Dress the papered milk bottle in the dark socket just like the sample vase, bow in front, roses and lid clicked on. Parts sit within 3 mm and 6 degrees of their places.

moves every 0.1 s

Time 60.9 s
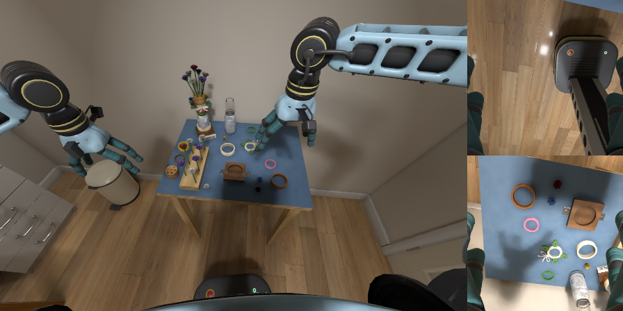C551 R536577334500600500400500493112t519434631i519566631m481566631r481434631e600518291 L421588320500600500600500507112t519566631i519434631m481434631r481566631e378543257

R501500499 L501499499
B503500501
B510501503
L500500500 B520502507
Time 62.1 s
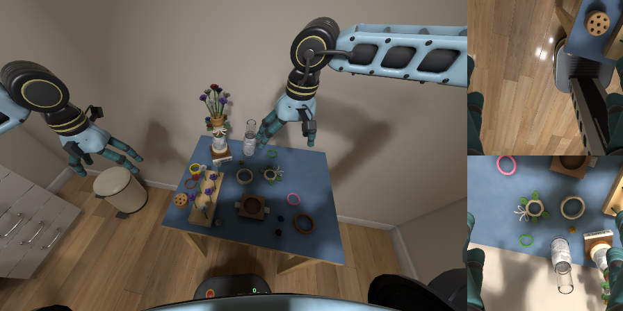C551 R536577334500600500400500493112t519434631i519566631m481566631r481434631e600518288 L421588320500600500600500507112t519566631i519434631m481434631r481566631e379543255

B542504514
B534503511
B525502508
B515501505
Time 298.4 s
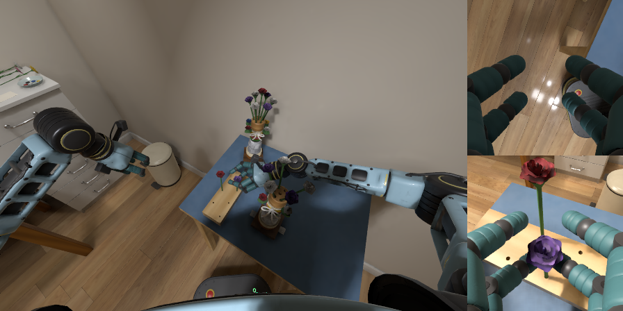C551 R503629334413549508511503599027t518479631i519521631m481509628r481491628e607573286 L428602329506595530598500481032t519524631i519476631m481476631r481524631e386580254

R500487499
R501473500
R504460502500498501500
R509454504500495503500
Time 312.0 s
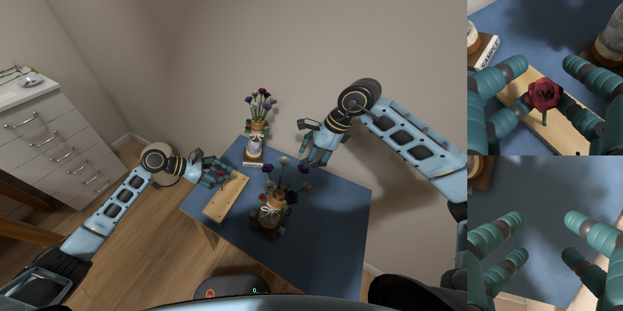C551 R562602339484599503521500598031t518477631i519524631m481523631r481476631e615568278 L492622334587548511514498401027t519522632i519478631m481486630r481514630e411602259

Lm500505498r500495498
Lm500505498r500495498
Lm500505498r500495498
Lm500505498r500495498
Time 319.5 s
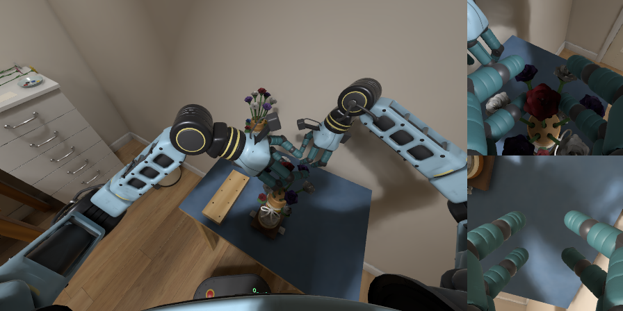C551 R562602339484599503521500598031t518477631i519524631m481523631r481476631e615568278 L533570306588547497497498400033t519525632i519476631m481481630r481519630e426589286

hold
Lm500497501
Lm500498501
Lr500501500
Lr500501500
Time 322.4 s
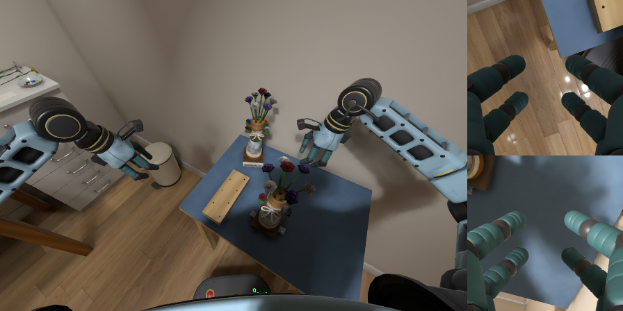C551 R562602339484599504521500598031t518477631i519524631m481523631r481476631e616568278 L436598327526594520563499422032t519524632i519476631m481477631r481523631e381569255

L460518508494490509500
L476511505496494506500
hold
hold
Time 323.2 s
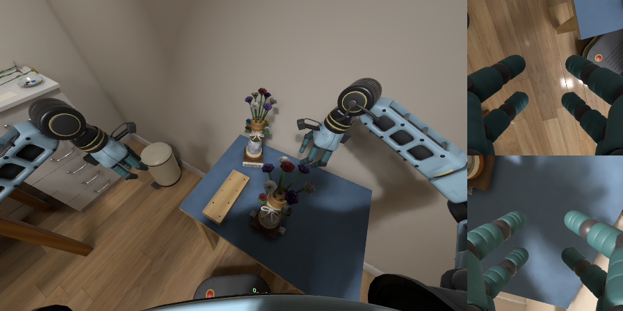C551 R562602339484599504521500598031t518477631i519524631m481523631r481476631e616568278 L427602329519597517568500427032t519524632i519476631m481477631r481523631e381568255

L501500499
hold
L501500499
hold
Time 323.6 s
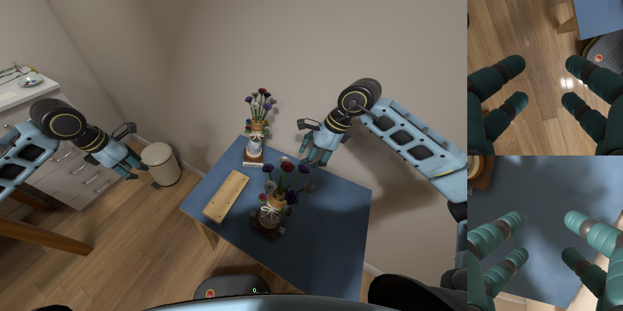C551 R562602339484599504521500598031t518477631i519524631m481523631r481476631e615568278 L428602329519597517568500427032t519524632i519476631m481477631r481523631e381569255

hold
hold
hold
hold
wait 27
done
